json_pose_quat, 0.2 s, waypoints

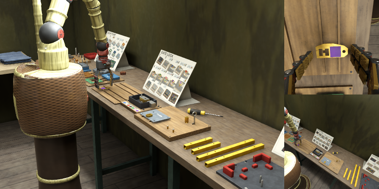R 369 408 34, 0 0 -100, -97 -25 0, 93. Base. Camera -19 -1983 801, 25 91 -33, 96 -27 -1
{"arm": {"position": [0.369, 0.408, 0.034], "rotation": [0.001, 0.791, -0.611, -0.001], "gripper": 0.093}, "base": [0.000, 0.000, 0.000]}

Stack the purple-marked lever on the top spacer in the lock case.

{"arm": {"position": [0.368, 0.408, 0.022]}}
